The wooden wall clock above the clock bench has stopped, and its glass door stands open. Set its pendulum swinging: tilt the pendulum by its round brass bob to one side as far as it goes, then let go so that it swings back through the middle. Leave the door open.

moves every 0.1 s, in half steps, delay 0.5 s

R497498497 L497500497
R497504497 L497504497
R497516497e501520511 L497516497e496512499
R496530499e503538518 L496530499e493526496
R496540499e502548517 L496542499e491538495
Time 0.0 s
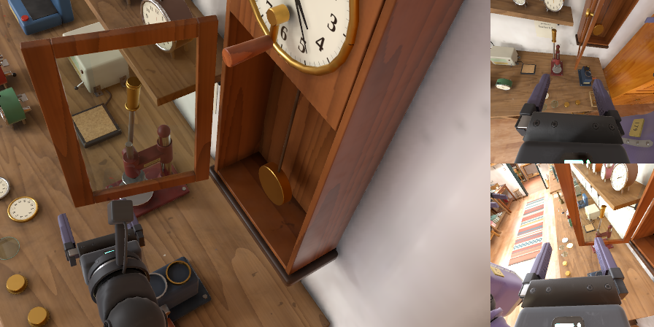C555 R462659339459524588591511540068e464697276 L366660374586534537542492410068e292689352

R497550497e497556516 L497552497e491544492
R497548497e497552513 L497550497e492544494
R497540497e499542510 L495540496e497538497
R497534497e501538508 L495534496e497534500
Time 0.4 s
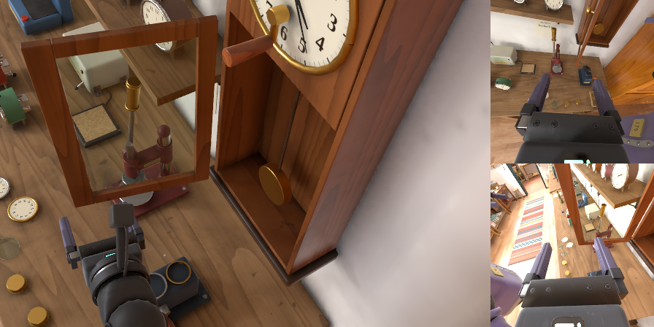C555 R462664339459524588591511540068e464702278 L366665374586535537542492410068e290692351

R497532497e502534507 L497532497e500532503
R497534497e502536507 L497534497e499534502
R497536497e502540510 L497536497e497534500
R494528498e504534511 L497530497e501532506
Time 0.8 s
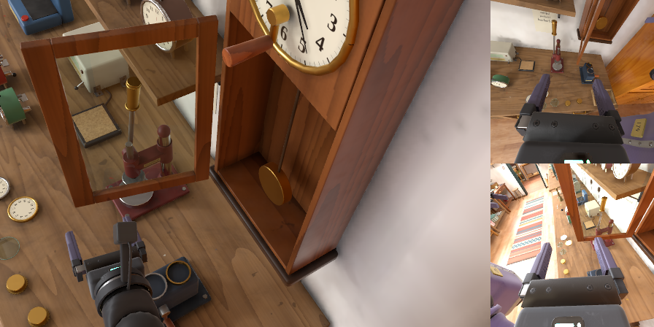C555 R462674339459524588591511540068e463713281 L366675374586534537542492410068e289701350

R495514496e505520509 L497514497e502520507
hold
R497498497 L497500497
hold
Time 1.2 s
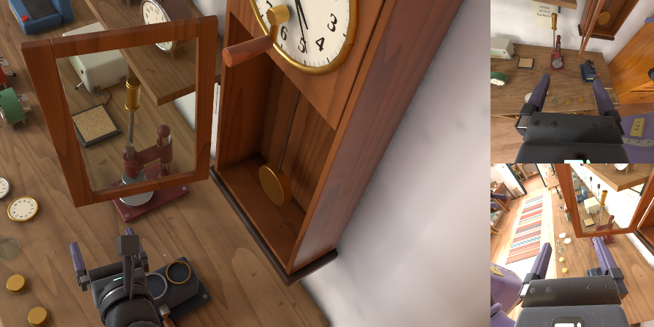C555 R462682339459524588591511540068e463722283 L366683374586535537542492410068e288708350

hold
R498500499500500500486
R507506501498506499500
R519512505498512499477
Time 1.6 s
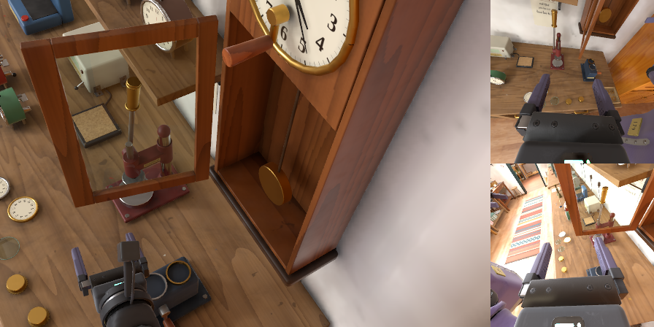C555 R462684339459524588591511540068e464724284 L366685374586535537542492410068e288711351

R532518511497518500500
R542524515496524499486
R553528518494528498500
R560532522491534498486
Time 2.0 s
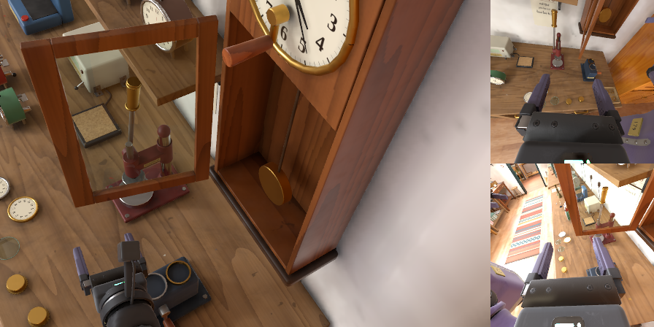C555 R463685339460525589592511538054e464725284 L366685374586535537542492410068e288711350

R564534523491536498500
R564534523493536496485
R564534523493536496500
R564532523493536499500
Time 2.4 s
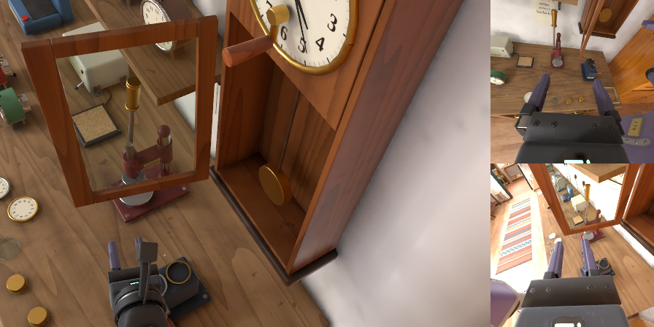C555 R473690343476528593597511522027e463727284 L366685374586535537542492410068e288711350

R563530524493536499500
R565530525493536496500
R565528525493536496500
R563526524494536498500
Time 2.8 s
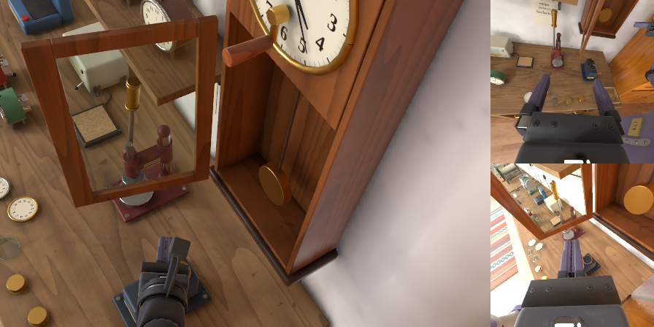C555 R488698348502534594599510495000e462728283 L366685374586535537542492410068e288711350

R562524526494536498500
R562522529493536496500
R562520531493536496500
R558518530494536498500
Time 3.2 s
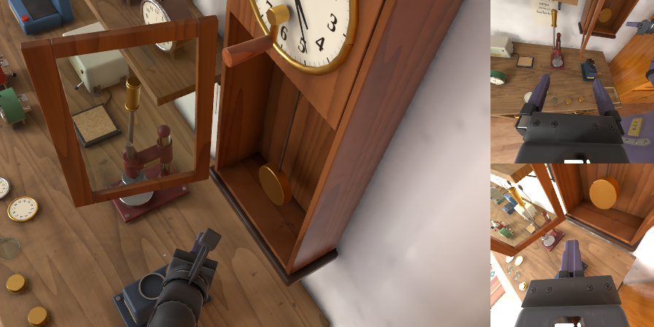C555 R501704354523538589595509471000e463727283 L366685374586535537542492410068e288711350

R552514525494532498500
R546510520494528498500
R540506515497524497500
R528502516497518497500
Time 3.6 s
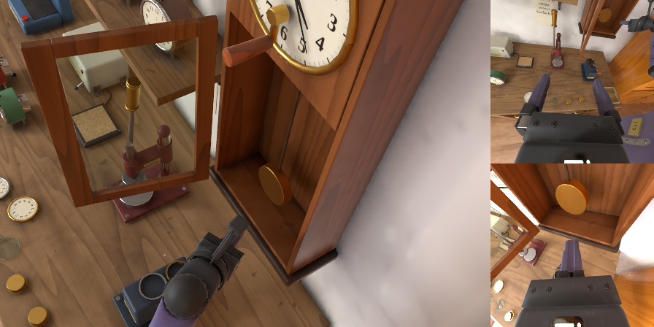C555 R518711362549543576583505444000e466719286 L366685374586535537542492410068e288711350

R518500513497514497500
R509498508498510499500
R502498501
R497498497
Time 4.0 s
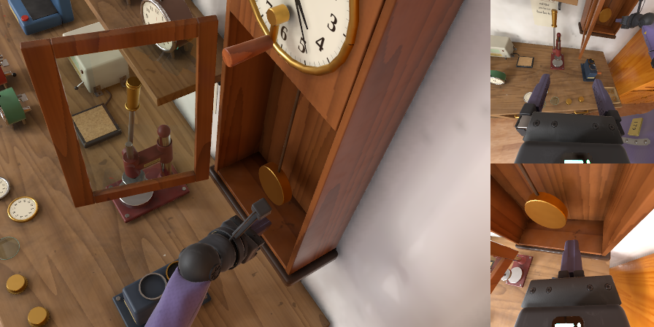C555 R529714367564546562569502427000e468712295 L366685374586535537542492410068e288711350

hold
hold
hold
hold
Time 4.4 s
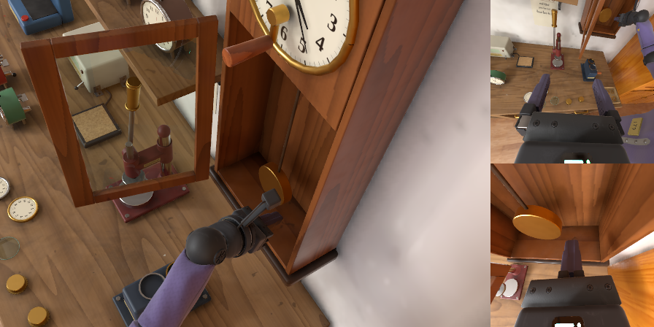C555 R533715369569547556563500422000e467713302 L366685375586535537542492410068e288711350

hold
R492496494
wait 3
R497498500
R506500505501500498500
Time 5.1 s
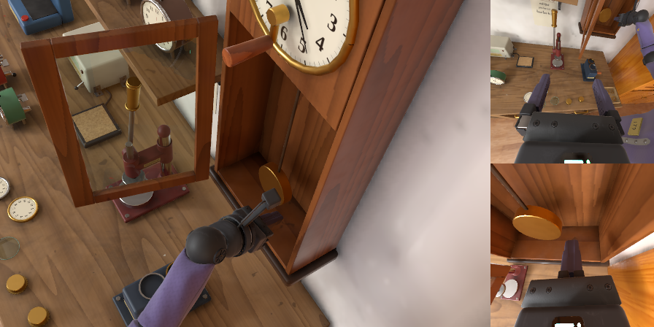C555 R533715369569546556563500422000e467713301 L366685374586535537542492410068e288711350

R515500510503500497500
R523502516505500494500
R527504520506500492500
R520502519
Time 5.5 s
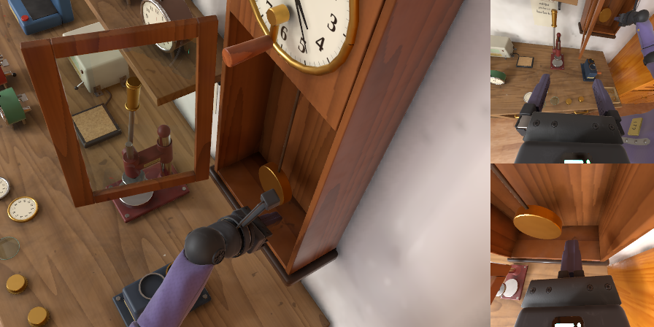C555 R532715369569546556563500422000e467713301 L366685374586535537542492410068e288711350

R506500518498502499500
R493498518
R483496517500500500500
R478496520
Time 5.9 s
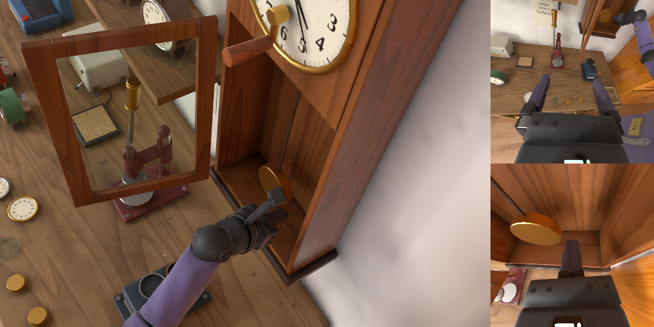C555 R537716373570543557563500423000e465712309 L366685374586535537542492410068e288711350

R475496526
R472496531e490490521
R469496534e489488519
R470496532e487488525
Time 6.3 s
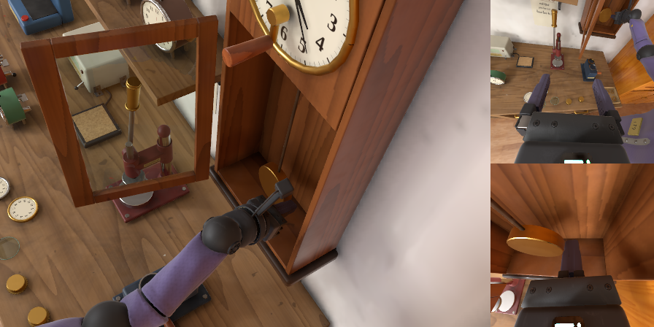C555 R539716378571542557563500422000e464709315 L366685374586535537542492410068e288711350

R472494531e484486528
R474494525e487486525
R478494520e486484523
R480494515e489486519
